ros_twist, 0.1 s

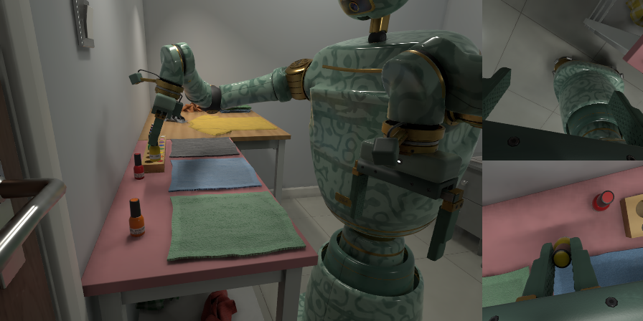R 561 -304 933, 32 -10 -94, -33 -94 -1, 18. L 380 250 909, -1 0 -100, 0 -100 0, 110. Base. Camera 764 450 1132, -50 -80 -32, -85 53 2

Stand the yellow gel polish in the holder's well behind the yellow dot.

right_twist: {linear: {x: -0.045, y: -0.214, z: -0.001}, angular: {x: 0.00, y: 0.00, z: 0.00}}
right_gripper: {position: 0.016}
left_twist: {linear: {x: 0.000, y: 0.000, z: 0.000}, angular: {x: 0.00, y: 0.00, z: 0.00}}
left_gripper: {position: 0.110}
cmd_vel: {linear: {x: 0.000, y: 0.000}, angular: {z: 0.00}}
